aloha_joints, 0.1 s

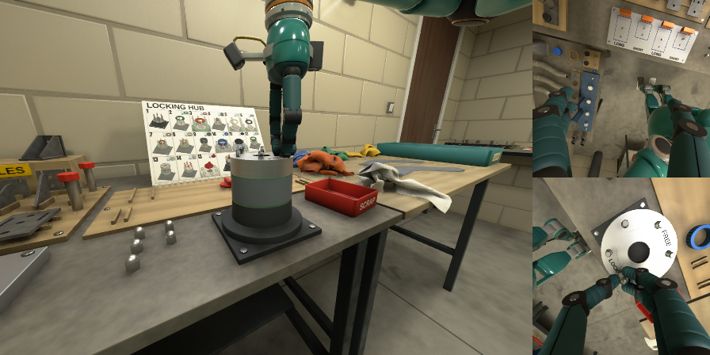R joints 103 91 -67 131 108 -90 101, 364 -255 998, 0 -1 -100, 81 -59 1, 1, tips 0 -10 146, 12 9 147, -12 7 146. L joints 27 135 19 85 -44 113 -72, 339 403 1263, 0 0 -100, 0 -100 0, 126, tips 0 75 145, 12 -74 147, -12 -74 147. Torso joints 435. Base. Head -40 15. Camera 175 -60 1020, 74 -62 -26, -64 -77 0
[0.472, 2.356, 0.328, 1.485, -0.769, 1.977, -1.258, 1.00, 0.000, 0.075, 0.145, 0.012, -0.074, 0.147, -0.012, -0.074, 0.147, 1.796, 1.585, -1.163, 2.292, 1.878, -1.572, 1.766, 0.01, 0.000, -0.010, 0.146, 0.012, 0.009, 0.147, -0.012, 0.007, 0.146, 0.435, 0.000, 0.000, 0.000, -0.698, 0.262]

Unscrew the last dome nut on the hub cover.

[0.472, 2.357, 0.329, 1.485, -0.768, 1.977, -1.257, 1.00, 0.000, 0.075, 0.145, 0.012, -0.074, 0.147, -0.012, -0.074, 0.147, 1.768, 1.592, -1.132, 2.294, 1.877, -1.576, 1.295, 0.00, 0.000, -0.001, 0.142, 0.012, 0.002, 0.145, -0.012, 0.004, 0.145, 0.435, 0.000, 0.000, 0.000, -0.697, 0.262]
